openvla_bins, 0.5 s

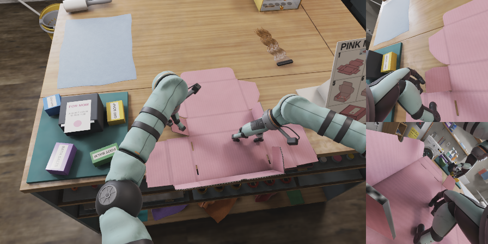R 211 66 844, -1 53 85, -100 -1 -1, 30, tips 12 10 91, 13 68 91, 5 37 63. L -23 20 800, 37 75 55, 66 21 -72, 30, tips 12 -10 91, 13 -69 91, 5 -37 63. Base. Camera 1606, 1 -54 -84

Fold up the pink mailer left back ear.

128 128 128 128 128 128 103 128 128 128 128 129 128 128 128 128 149 121 119 147 128 163 88 128 128 128 128 128 128 128 128 128 128 128 128
